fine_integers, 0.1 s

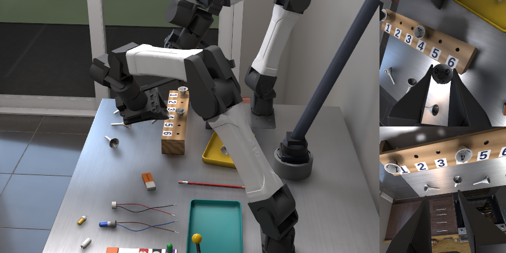R 299 -207 151, 49 -3 -87, 0 100 -4, 44. L 336 -57 127, -24 -55 -80, -21 84 -50, 29. Camera 211 1195 851, 4 -85 -52, -100 -5 1
29880,-20722,15089,-156,26266,-455,4364,33621,-5698,12702,1961,-27214,7968,2869

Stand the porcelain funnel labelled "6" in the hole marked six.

29880,-20721,15088,-145,26277,-472,4364,32787,-6236,12901,4447,-25575,7597,2568
